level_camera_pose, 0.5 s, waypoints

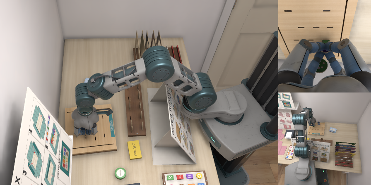R -153 1135 621, -7 100 1, -59 -4 -80, 3, tips 0 -11 157, 11 0 156, 0 11 156, -12 0 157. Base. Camera 2017, 6 80 59, 100 -7 0
R462784405493600501441496420003t500500500i500500500m500500500r500500500 B500500500

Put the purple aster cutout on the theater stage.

R462785405493600501441496420000t500501499i498499499m499498499r503499498
